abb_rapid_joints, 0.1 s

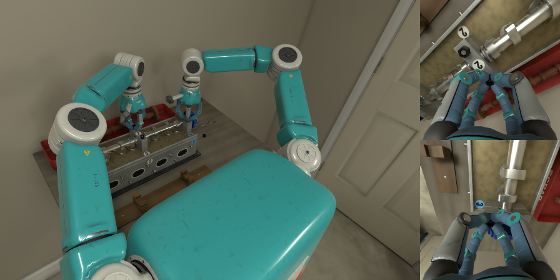R joints 118 64 -99 100 118 -82 97, 464 -221 167, 0 0 -100, 74 -68 0, 8, tips 0 -9 122, 10 0 122, 0 13 122, -12 0 122. L joints 118 14 -91 47 -61 90 151, 525 -37 168, 1 0 -100, -11 99 0, 8, tips 0 11 122, 11 0 122, 0 -11 123, -11 0 122. Torso joints 336. Base. Camera -132 300 732, 52 -57 -64, -66 -74 12
T_ROB_R: MoveAbsJ [118.4,63.9,-98.6,100.3,118.0,-82.3,97.0], vmax, fine, tool0;
T_ROB_R: g_MoveTo 8.2;
T_ROB_R: Set_thumb [0.0,-8.9,122.5];
T_ROB_R: Set_index [10.3,0.0,122.4];
T_ROB_R: Set_middle [0.0,12.7,122.0];
T_ROB_R: Set_ring [-11.6,0.0,122.2];
T_ROB_L: MoveAbsJ [118.4,13.7,-91.0,46.7,-60.7,90.2,151.3], vmax, fine, tool0;
T_ROB_L: g_MoveTo 8.4;
T_ROB_L: Set_thumb [0.0,10.6,122.5];
T_ROB_L: Set_index [11.1,0.0,122.3];
T_ROB_L: Set_middle [0.0,-11.2,122.8];
T_ROB_L: Set_ring [-11.3,0.0,122.5];
Set_torso [335.5];
Set_base [0.0,0.0,0.0];

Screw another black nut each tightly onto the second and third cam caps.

T_ROB_R: MoveAbsJ [120.7,63.8,-102.2,100.3,119.1,-80.2,124.3], vmax, fine, tool0;
T_ROB_R: g_MoveTo 0.0;
T_ROB_R: Set_thumb [0.0,-0.5,118.1];
T_ROB_R: Set_index [-3.6,3.0,114.5];
T_ROB_R: Set_middle [0.0,-1.4,114.3];
T_ROB_R: Set_ring [1.5,3.0,115.2];
T_ROB_L: MoveAbsJ [118.4,13.7,-91.0,46.5,-60.6,90.3,151.3], vmax, fine, tool0;
T_ROB_L: g_MoveTo 0.0;
T_ROB_L: Set_thumb [0.0,1.1,117.1];
T_ROB_L: Set_index [-2.2,0.0,114.9];
T_ROB_L: Set_middle [0.0,3.3,114.1];
T_ROB_L: Set_ring [2.2,0.0,114.9];
